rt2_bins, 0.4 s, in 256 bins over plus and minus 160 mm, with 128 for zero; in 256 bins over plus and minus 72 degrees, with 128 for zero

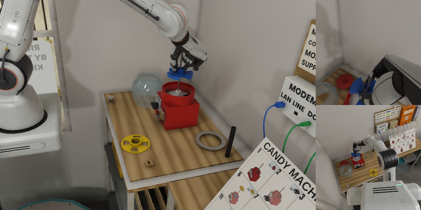R 672 88 265, -7 40 -91, 98 17 0, 14, tips 23 42 176, 22 91 178, 10 64 89, -15 61 79, -31 59 72. Base. Camera 248 -882 701, 28 81 -51, 95 -30 5

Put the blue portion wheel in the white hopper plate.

0 129 128 87 128 128 128 254 128 128 128 128 128 128 128 128 128 128 128 128 128 128 128 128 128 128
